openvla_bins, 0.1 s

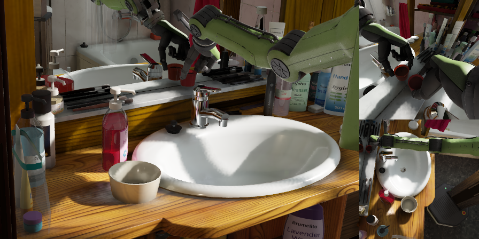R 29 -129 1670, -44 74 51, 57 -21 80, 26, tips 15 18 124, 16 74 126, 6 44 68, -10 40 60. Camera 1477, 5 -93 -37

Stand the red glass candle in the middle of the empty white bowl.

129 126 126 128 128 128 29 128 128 128 128 128 128 128 128 128 128 128 128
